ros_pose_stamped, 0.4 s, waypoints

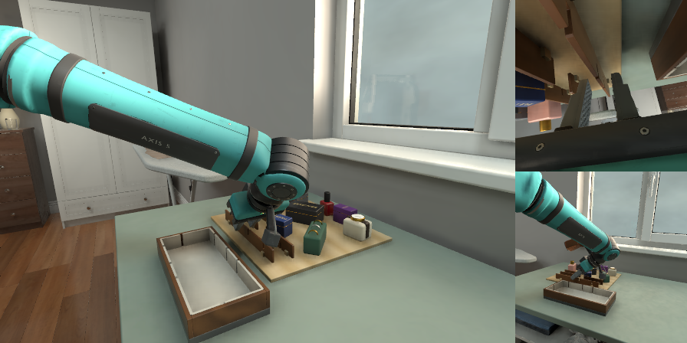R 802 127 42, -16 71 -69, -98 -22 0, 26. Camera 685 -452 297, 24 94 -23, 97 -26 -3
pose: {position: {x: 0.8016, y: 0.1272, z: 0.0421}, orientation: {x: -0.719, y: 0.573, z: 0.307, w: 0.246}}
gripper: {position: 0.0257}

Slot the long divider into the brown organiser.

pose: {position: {x: 0.8016, y: 0.1273, z: 0.0421}, orientation: {x: -0.719, y: 0.573, z: 0.307, w: 0.246}}
gripper: {position: 0.0000}
